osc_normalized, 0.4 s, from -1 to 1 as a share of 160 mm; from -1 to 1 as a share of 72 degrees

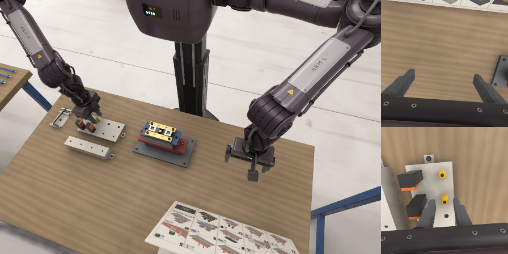R 360 -281 54, 0 0 -100, -100 -1 0, 32. L 423 361 172, 0 0 -100, 1 -100 0, 110. Base. Camera 709 287 857, -46 -18 -87, -31 95 -3

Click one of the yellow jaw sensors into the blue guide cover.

[-0.005, 0.002, -0.100, 0.000, 0.000, 0.000, 0.41, 0.000, 0.000, 0.000, 0.000, 0.000, 0.000, -1.00, 0.000, 0.000, 0.000]
